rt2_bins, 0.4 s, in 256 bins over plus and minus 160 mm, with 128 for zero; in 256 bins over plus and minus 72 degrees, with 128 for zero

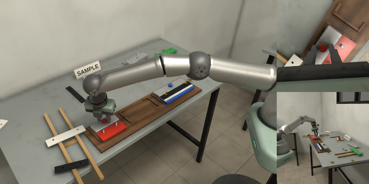R 748 106 57, 0 -26 -97, -100 3 0, 32. Camera 481 813 768, 13 -78 -61, -99 -17 0

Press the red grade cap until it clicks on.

0 128 128 135 142 128 128 181
